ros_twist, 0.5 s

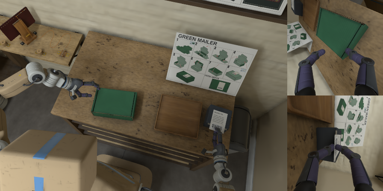R 450 -489 938, 95 20 -25, 26 -2 96, 0, tips 0 -7 145, 0 6 146. L 455 177 1002, 22 -62 -75, -47 61 -64, 55, tips 0 36 146, 0 -35 147. Base. Camera 62 -215 2073, 38 11 -92, 28 -96 0

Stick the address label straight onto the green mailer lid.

right_twist: {linear: {x: -0.008, y: 0.004, z: 0.077}, angular: {x: 0.00, y: -0.01, z: 0.00}}
right_gripper: {position: 0.000}
right_thumb: {thumb_x: 0.000, thumb_y: 0.000, thumb_z: 0.000}
right_index: {index_x: 0.000, index_y: 0.000, index_z: 0.000}
left_twist: {linear: {x: 0.000, y: -0.001, z: 0.000}, angular: {x: 0.00, y: 0.00, z: 0.00}}
left_gripper: {position: 0.054}
left_thumb: {thumb_x: 0.000, thumb_y: 0.000, thumb_z: 0.000}
left_index: {index_x: 0.000, index_y: 0.000, index_z: 0.000}
cmd_vel: {linear: {x: 0.000, y: 0.000}, angular: {z: 0.000}}
